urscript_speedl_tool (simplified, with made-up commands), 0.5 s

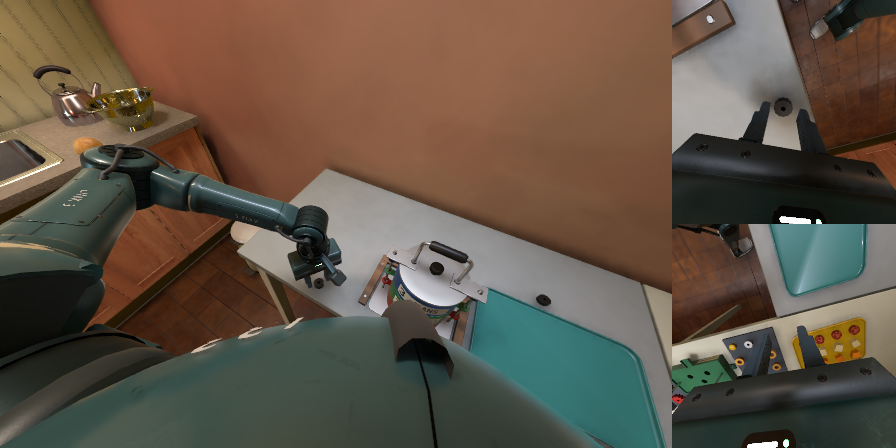R 548 326 -92, 0 100 1, 55 -1 84, 37. L -46 526 273, 1 100 0, -91 0 -41, 38. Base. Head 16 49. Camera 562, 0 75 66, 100 0 0

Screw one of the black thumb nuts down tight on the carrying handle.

right: speedl(in_tool([0.000, 0.000, 0.000, 0.00, 0.00, 0.00]), a=5)
right: rq_move(170)
left: speedl(in_tool([0.001, -0.002, 0.029, -0.02, -0.01, 0.00]), a=5)
left: rq_move(166)
set_base([0.000, 0.000, 0.000])
set_head([0.00, 0.00])
